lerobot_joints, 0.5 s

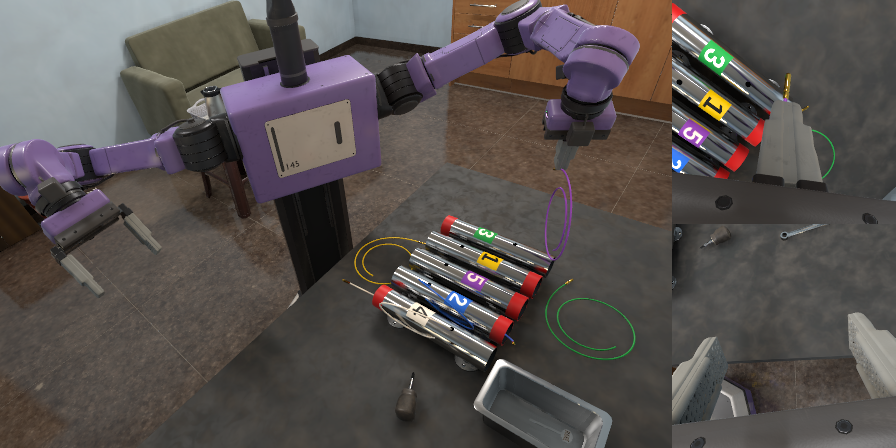R joints 100 111 109 124 93 86 -44, 410 -393 309, 58 40 -71, 57 -82 0, 94. L joints 141 59 51 91 59 140 119, 464 388 276, -19 11 -98, 53 85 0, 0. Torso joints 695. Base. Camera 959 -167 737, -74 17 -65, 33 94 -13
{"right_j1.pos": 99.8, "right_j2.pos": 110.9, "right_j3.pos": 109.1, "right_j4.pos": 123.5, "right_j5.pos": 92.9, "right_j6.pos": 86.1, "right_j7.pos": -44.0, "right_grip.pos": 100, "left_j1.pos": 140.9, "left_j2.pos": 58.6, "left_j3.pos": 51.1, "left_j4.pos": 91.2, "left_j5.pos": 59.0, "left_j6.pos": 139.8, "left_j7.pos": 119.0, "left_grip.pos": 0, "t1.pos": 694.6, "forward.pos": 0.0, "left.pos": 0.0, "turn_left.pos": 0.0}

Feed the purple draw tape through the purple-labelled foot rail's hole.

{"right_j1.pos": 99.8, "right_j2.pos": 110.9, "right_j3.pos": 109.1, "right_j4.pos": 123.5, "right_j5.pos": 92.9, "right_j6.pos": 86.1, "right_j7.pos": -44.0, "right_grip.pos": 100, "left_j1.pos": 141.6, "left_j2.pos": 59.9, "left_j3.pos": 53.9, "left_j4.pos": 99.8, "left_j5.pos": 62.9, "left_j6.pos": 130.2, "left_j7.pos": 96.8, "left_grip.pos": 0, "t1.pos": 694.6, "forward.pos": 0.0, "left.pos": 0.0, "turn_left.pos": 0.0}
